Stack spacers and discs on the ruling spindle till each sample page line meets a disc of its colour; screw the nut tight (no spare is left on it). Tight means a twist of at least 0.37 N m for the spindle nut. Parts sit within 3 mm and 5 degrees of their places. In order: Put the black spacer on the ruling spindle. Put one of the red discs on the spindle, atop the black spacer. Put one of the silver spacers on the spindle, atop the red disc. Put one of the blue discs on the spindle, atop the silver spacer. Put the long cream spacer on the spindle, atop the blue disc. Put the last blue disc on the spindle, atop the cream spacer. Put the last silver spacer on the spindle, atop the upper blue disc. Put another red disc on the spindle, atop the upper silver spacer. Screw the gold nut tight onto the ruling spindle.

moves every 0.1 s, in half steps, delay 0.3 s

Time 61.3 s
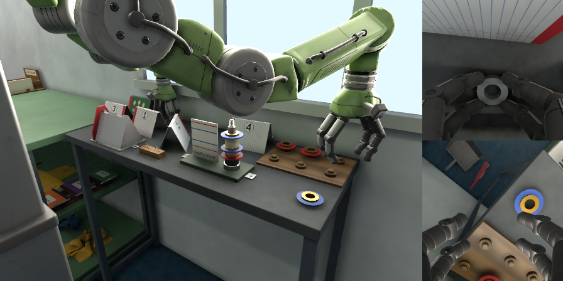C522 R575570395500600500400500491058t519463647i518537647m482538647r482463647e508520359 L451594540502600502420500560019t519518646i518483646m482483647r482518647e427514467

Lt500496499m500505498
hold
hold
L499494496
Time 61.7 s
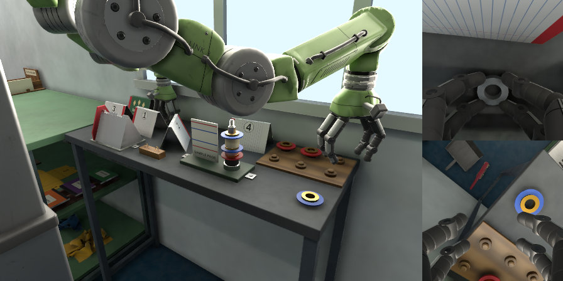C522 R575570396500600500400500491058t519463647i518537647m482538647r482463647e508520359 L451594540501600502420500560017t519517646i518484646m482484646r482516646e427514467

L499484496
L501474497i500504499
L503466493500496500500m500505499
L513450480500492500500
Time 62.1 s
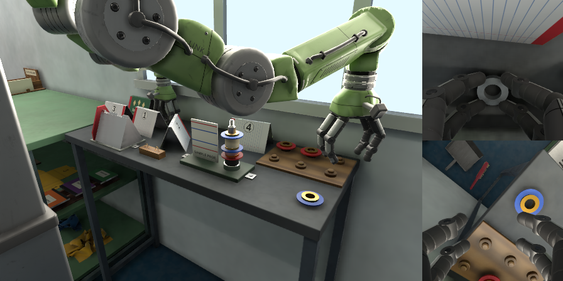C522 R575570396500600500400500491058t519463647i518537647m482538647r482463647e508520359 L451593540502600502420500560016t519516646i518484646m482484646r482516646e426515467

L525440462500488500500
L540438445500482500500
L550442431500480500500
L556446425498478501500
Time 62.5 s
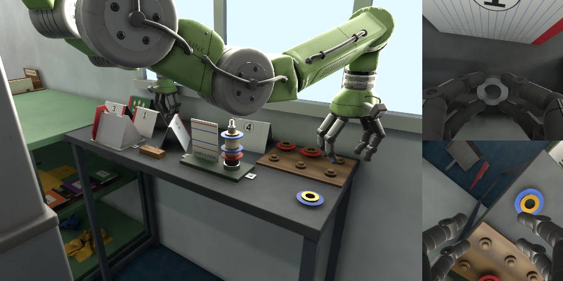C522 R575570396500600500400500491058t519463647i518537647m482538647r482463647e508520359 L454584536502600502417500556016t519516646i518484646m482484646r482516646e427517462

L557450422497478499500e515508457
L555452421497478499500e516508459
L554454419497478499500
L553458417497478499500m500505498
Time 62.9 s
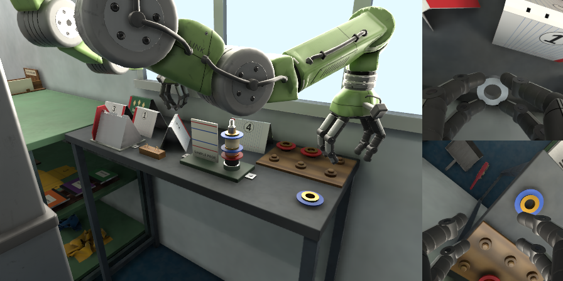C522 R575570395500600500400500491058t519463647i518537647m482538647r482463647e508520359 L467571519501600503408500540016t519516646i518484646m482484646r482516646e429520451

L552460415498480501500
R499498498 L553460413498478501500
L552462411496478501500
L548466409496478501500i500505498
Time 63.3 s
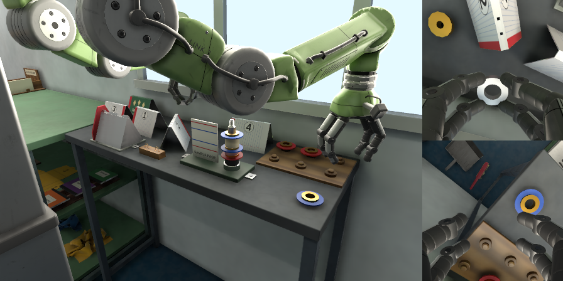C522 R575570396500600500400500491058t519463647i518537647m482538647r482463647e508519359 L477563504501600503404500527016t519516646i518484646m482484646r482516646e432520441

L548470409497478499500
L547472407497478499500
L543474405497480499500
L542478403497478499500
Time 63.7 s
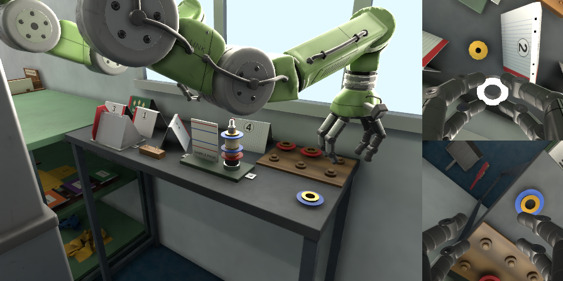C522 R575570395500600500400500491058t519463647i518537647m482538647r482463647e508519359 L489555482500600502400500509016t519516646i518484645m482484646r482516646e434515433

L541480402497478499500
L538484401497478499500
L538486401497478499500
L539492403497478499500
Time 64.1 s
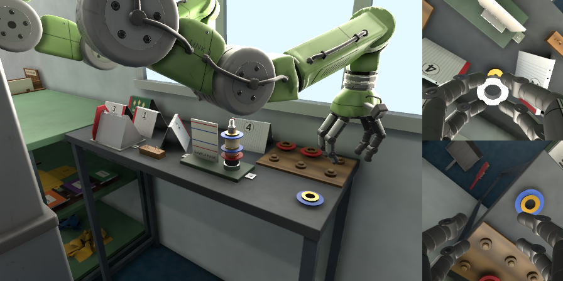C522 R575570395500600500400500491058t519463647i518537647m482538647r482463647e508519359 L497551464500600502400500495016t519516646i518484645m482484646r482516646e434511425

L537498404497480499500
L538506408497480499500
L536510416497482499500
L527510439497486499500
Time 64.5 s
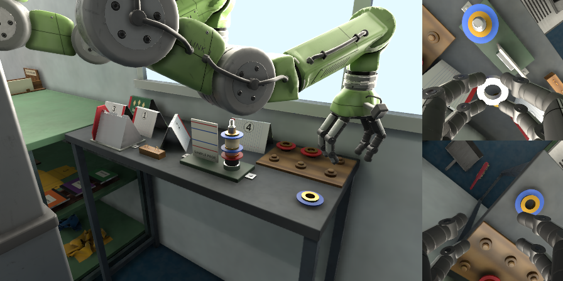C522 R575570395500600500400500491058t519463647i518537647m482538647r482463647e508519359 L507549441500600501403500478016t519516646i518484645m482484646r482516646e436507418

L516508463499492498500
L506504484499496498500
L499500496
hold
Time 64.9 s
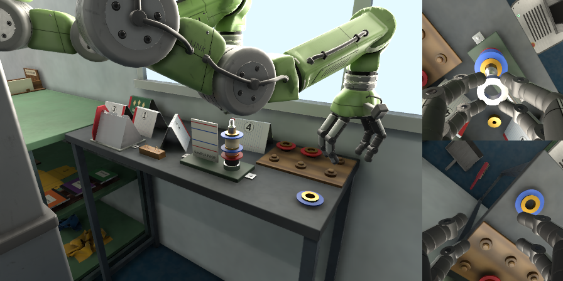C522 R575570395500600500400500491058t519463647i518537647m482538647r482463647e508519359 L513551429500600500405500469016t519516646i518484645m482484646r482516646e439506415

hold
hold
hold
L496498501
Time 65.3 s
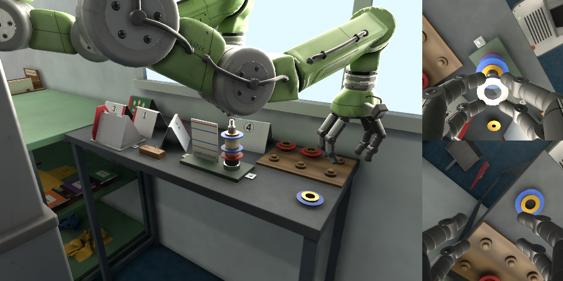C522 R575570395500600500400500491058t519463647i518537647m482538647r482463647e508519359 L513551429500600500405500469016t519516646i518484645m482484646r482516646e439506415

L494500502
hold
Li500504499r500495499
hold
L497498499
L497502499
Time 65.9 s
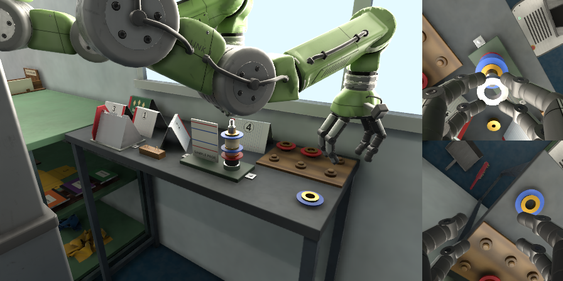C522 R575570395500600500400500491058t519463647i518537647m482538647r482463647e508519359 L513552429500600500405500469016t519516646i518484645m482484646r482516646e438506415

L498512501
L498522501
L500530500
L497532499
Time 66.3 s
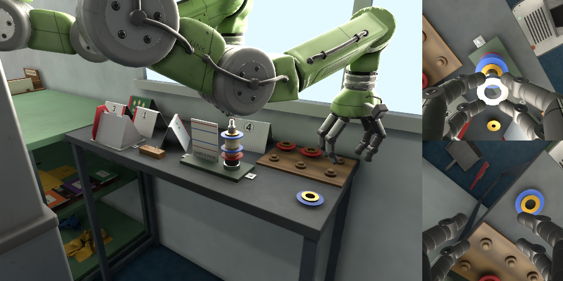C522 R575570395500600500400500491058t519463647i518537647m482538647r482463647e508519359 L513552429500600500405500469016t519516646i518484646m482484646r482516646e438506415

L497534499502500499500
L497532499t500498499i500502499m500502499r500497499
L497528499t500499500i500501500m500501500r500499500
L497518499t500501500i500499500m500499500r500501500
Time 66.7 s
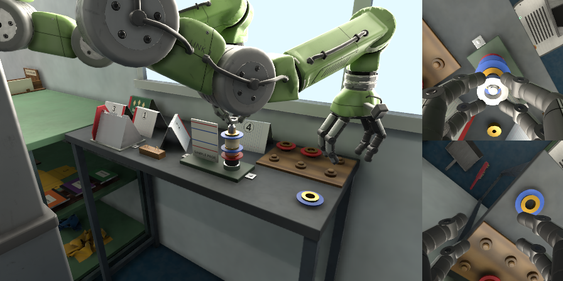C522 R575570395500600500400500491058t519463647i518537647m482538647r482463647e508519359 L513560430500600500405500469016t519516646i518484646m482484646r482516646e438510415

L497508499t500502500i500498500m500498500r500502500
Lt500503500i500497500m500498500r500503500
Lt500503500i500497500m500497500r500503500
Lt500506500i500494500m500494500r500507500
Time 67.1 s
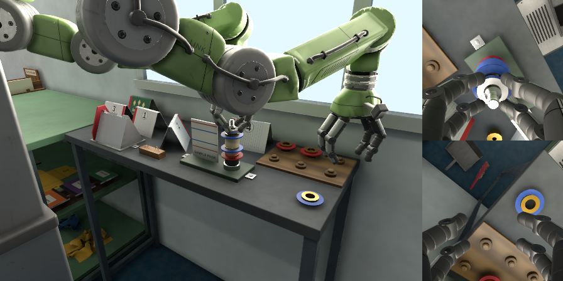C522 R575570395500600500400500491058t519463647i518537647m482538647r482463647e508519359 L513564429500600500405500469019t519517646i518483646m482483646r482517647e438512415

hold
Li500496501m500495501
hold
R497498507500504500500 L497492499t500501501i500498501
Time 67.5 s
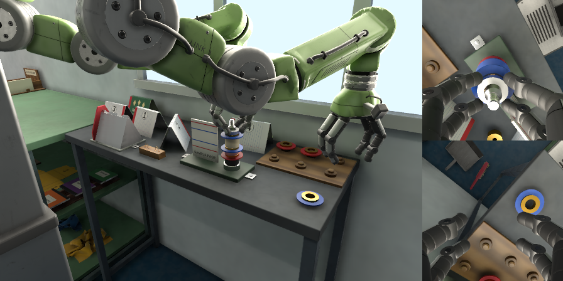C522 R575570395500600500400500491058t519463647i518537647m482538647r482463647e508519359 L513564430500600500405500469027t519522646i518479646m482479646r482522647e438512415

R498498518500508500500 L497480499i500499500m500499500e504496502
R496500541500516500500 L495462503500498500500t500504501i500496500m500496500r500503500e504488502
R495504565500526500500 L493444507500496500500e505476504
R494508583500532500500e522492541 L489442519500490500500e503472508
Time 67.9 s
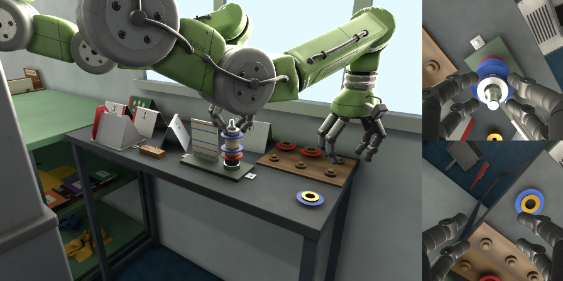C522 R575570396500600500400500493058t519463647i518537647m482538647r482463647e509519360 L513563429500600500405500469033t519525647i518475647m482475647r482525647e438512415

R494510590500534500500 L479454538498480501500
R495510591502534499500 L471474557498474501500
R494510593502534499500 L461496576500470500500
R494510593502536499500 L456510586500468500500
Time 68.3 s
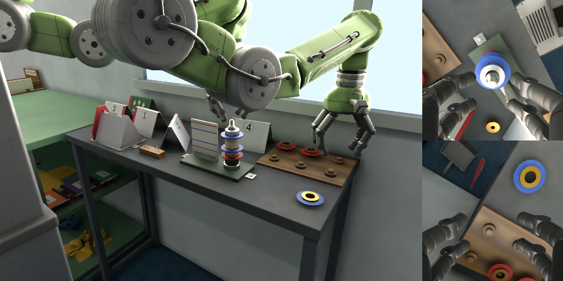C522 R575571411499600500401500512058t519463647i518537647m482538647r482463647e514518368 L512552433501600500407501463040t519528647i518472647m482472647r482528647e437506416

R494510593502536499500 L456516589500468500500
R495516587502534499500 L454520590501470502500
R496526577502532499500 L456520589503470501500
R497532557502528499500e510490527 L457520588502470499500e495516529
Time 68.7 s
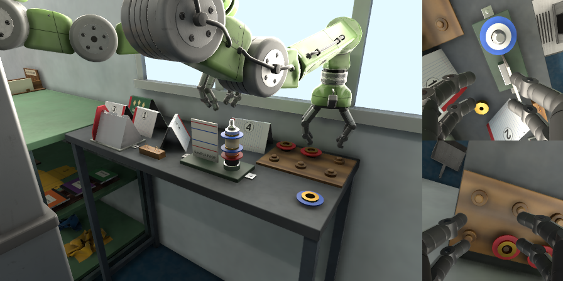C522 R574574431499600499407500538058t519463647i518537647m482538647r482463647e519516380 L504552449501600499418500443040t519528647i518472647m482472647r482528647e434506421

R496530531502520499500 L457520588502470499500
R498520511502510499500 L457520583501470502500
L461520578501470502500
L468518564502474499500
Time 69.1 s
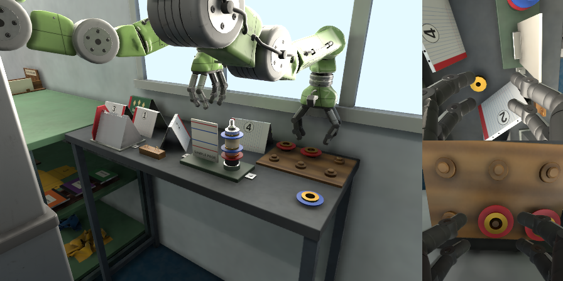C522 R573581446500600499419500558058t519463647i518537647m482538647r482463647e522513389 L494558471501600499435500424040t519528647i518472647m482472647r482528647e432509426

L478512543502484499500
L485506522503492501500
R499500498 L493502507503496501500
hold
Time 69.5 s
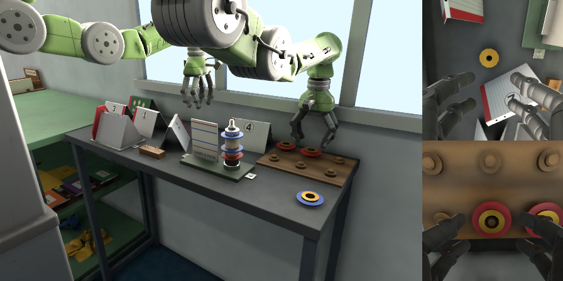C522 R574582447500600500420500559058t519463647i518537647m482538647r482463647e522513389 L487561485500600499449500414040t519528647i518472647m482472647r482528647e432510432

L501498497
hold
hold
hold
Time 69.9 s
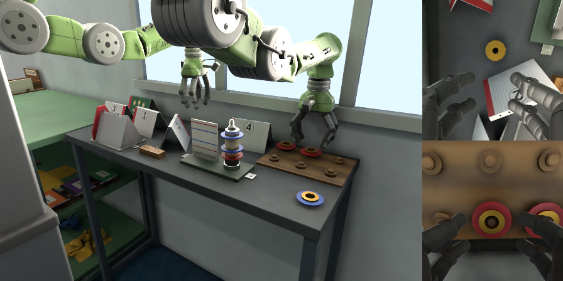C522 R574582447500600500420500559058t519463647i518537647m482538647r482463647e522513389 L486562487500600500451500413040t519528647i518472647m482472647r482528647e432510432

hold
R498496497 L498498497
hold
R499496498
L499500498
hold
